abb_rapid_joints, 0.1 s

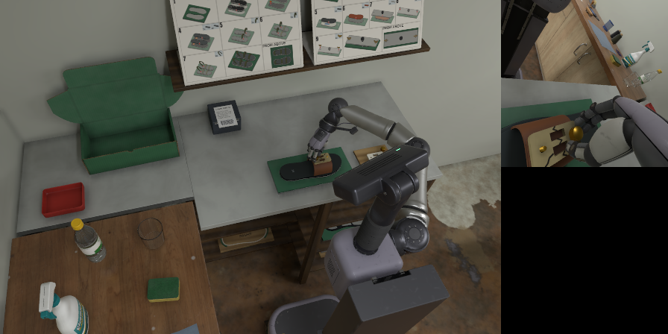R joints 110 33 73 75 -36 -84 -85, 493 -51 94, 1 -1 -100, -52 86 -1, 20, tips 12 23 104, 20 57 105, 5 56 106, -9 35 50. Torso joints 725. Base. Camera -339 448 1274, 57 -17 -80, -26 -97 2
MoveAbsJ [109.6,33.1,72.5,75.1,-36.5,-83.5,-84.6], vmax, fine, tool0;
g_MoveTo 20.5;
Set_thumb [12.4,23.3,104.0];
Set_index [20.3,56.8,105.4];
Set_middle [5.0,56.0,105.7];
Set_ring [-9.1,35.2,49.7];
Set_torso [725.3];
Set_base [0.0,0.0,0.0];

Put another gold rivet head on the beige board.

MoveAbsJ [117.3,43.5,66.0,93.1,-42.8,-59.1,-51.0], vmax, fine, tool0;
g_MoveTo 21.2;
Set_thumb [12.4,22.8,104.1];
Set_index [20.3,57.0,105.4];
Set_middle [4.9,56.1,105.7];
Set_ring [-8.1,34.2,53.7];
Set_base [-0.1,-0.1,0.0];
